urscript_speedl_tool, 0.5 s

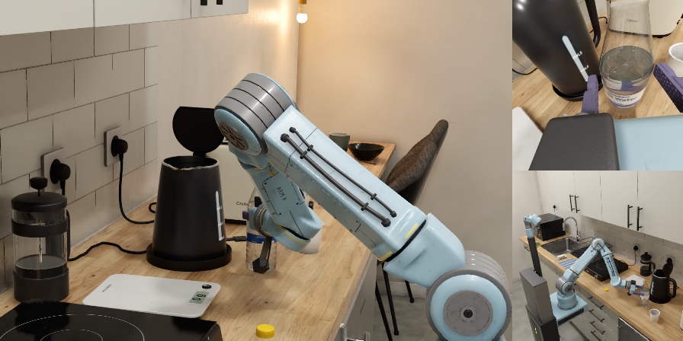R 0 450 1651, -41 17 90, 91 -1 42, 72. Base. Camera 572, 1 21 98, 100 -3 0

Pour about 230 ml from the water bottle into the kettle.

speedl(in_tool([0.006, 0.012, 0.036, 0.00, 0.00, 0.00]), a=5)
rq_move(0)
set_base([0.000, 0.000, 0.000])
